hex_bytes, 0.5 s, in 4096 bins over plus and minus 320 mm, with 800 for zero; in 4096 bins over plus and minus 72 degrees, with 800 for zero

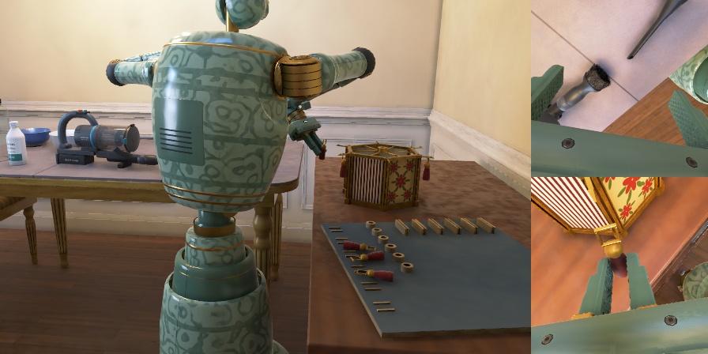R 181 311 1549, 55 69 -47, -71 9 -70, 17. L -267 195 1871, 1 100 0, 41 0 -91, 110. Base. Camera 435, 0 25 97, 100 -1 0

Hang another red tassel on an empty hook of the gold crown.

8518048AB85C8F5720E74800800800800800800000800800800
